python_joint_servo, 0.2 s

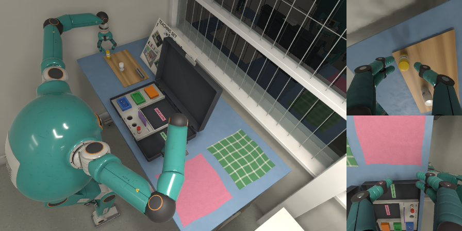R joints 105 103 -63 127 111 -93 -129, 385 -319 176, 1 0 -100, -100 0 -1, 50, tips 0 -34 145, 12 33 147, -12 33 147. L joints 101 100 -91 73 -72 77 -32, 475 602 68, 0 1 -100, 91 -43 -1, 41, tips 0 30 145, 12 -29 147, -12 -28 146. Torso joints 395. Base. Camera 42 -706 1129, 38 47 -80, 83 -55 7
right.servo_j([1.832, 1.794, -1.095, 2.209, 1.929, -1.615, -2.249])
right.gripper.move(0.050)
right.move_thumb(0.000, -0.034, 0.145)
right.move_index(0.012, 0.033, 0.147)
right.move_middle(-0.012, 0.033, 0.147)
left.servo_j([1.756, 1.746, -1.596, 1.269, -1.254, 1.340, -0.561])
left.gripper.move(0.041)
left.move_thumb(0.000, 0.030, 0.145)
left.move_index(0.012, -0.029, 0.147)
left.move_middle(-0.012, -0.028, 0.146)
torso.move(0.395)
base.move(0.000, 0.000, 0.000)

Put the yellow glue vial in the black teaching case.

right.move_thumb(0.000, -0.035, 0.145)
left.servo_j([1.741, 1.740, -1.599, 1.269, -1.250, 1.320, -0.562])
left.move_thumb(0.000, 0.029, 0.145)
left.move_index(0.012, -0.028, 0.147)
